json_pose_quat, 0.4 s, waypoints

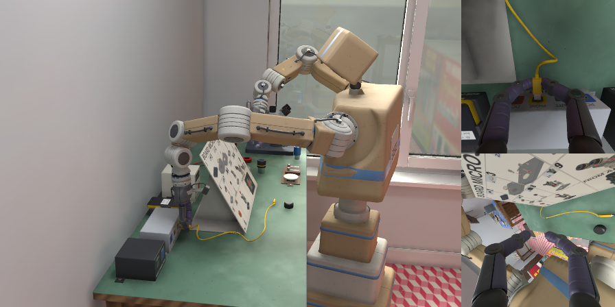R 350 93 238, -18 76 -62, -29 -64 -71, 24, tips 0 -21 146, 0 19 147. L 442 419 40, -11 -3 -99, -27 96 0, 8, tips 0 11 145, 0 -14 146. Base. Camera -259 1685 785, 38 -87 -33, -91 -41 1
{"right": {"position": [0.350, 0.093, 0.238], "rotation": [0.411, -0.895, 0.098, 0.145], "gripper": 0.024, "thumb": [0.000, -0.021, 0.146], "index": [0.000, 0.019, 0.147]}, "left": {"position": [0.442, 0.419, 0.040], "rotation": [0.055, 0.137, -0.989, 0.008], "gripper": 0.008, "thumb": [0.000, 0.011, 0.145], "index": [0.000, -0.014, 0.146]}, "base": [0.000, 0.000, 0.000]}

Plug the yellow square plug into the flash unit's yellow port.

{"right": {"rotation": [0.411, -0.894, 0.105, 0.144], "index": [0.000, 0.019, 0.146]}, "left": {"position": [0.451, 0.420, 0.040], "rotation": [0.060, 0.137, -0.989, 0.010], "gripper": 0.000, "thumb": [0.000, -0.021, 0.124], "index": [0.000, 0.034, 0.108]}, "base": [0.000, 0.000, -0.001]}
